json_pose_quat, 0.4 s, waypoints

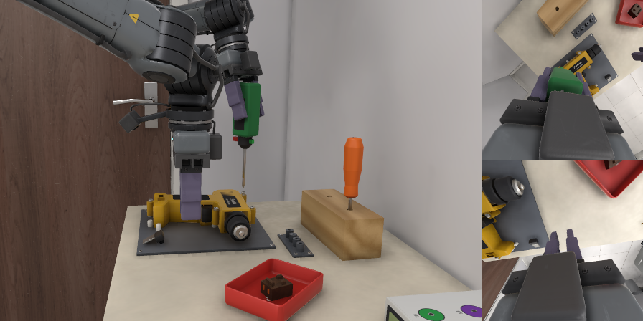R 173 -213 90, 0 0 -100, 0 -100 0, 18. L 307 26 216, 21 -26 -94, -76 -65 1, 46. Base. Camera 126 -878 297, 18 96 -19, 98 -18 2
{"right": {"position": [0.173, -0.213, 0.090], "rotation": [0.001, -1.000, 0.000, -0.001], "gripper": 0.018}, "left": {"position": [0.307, 0.026, 0.216], "rotation": [0.075, 0.894, -0.414, 0.154], "gripper": 0.046}, "base": [0.000, 0.000, 0.000]}

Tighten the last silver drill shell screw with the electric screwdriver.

{"left": {"position": [0.307, 0.027, 0.199], "rotation": [0.075, 0.892, -0.419, 0.153], "gripper": 0.037}}
